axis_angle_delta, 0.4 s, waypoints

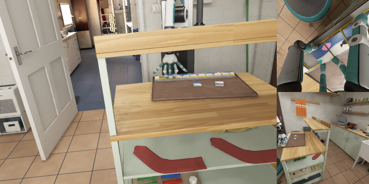R 446 -110 34, 0 0 -100, 100 -3 0, 57, tips 0 -37 146, 110 -36 132, 21 30 146, -21 30 146, -111 -36 131. Base. Camera 1837 -216 496, -92 -8 -38, -5 99 -9

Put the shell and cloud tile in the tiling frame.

position: 0.0 0.0 -0.2; rotation: 0.40 0.89 -0.22 0.1; gripper: 5.8; thumb: 0.0 -0.1 -0.1; index: 0.1 0.0 0.0; middle: 0.1 0.1 0.0; ring: 0.0 0.1 0.0; little: 0.0 0.0 0.0
base: 0.0 0.0 0.0
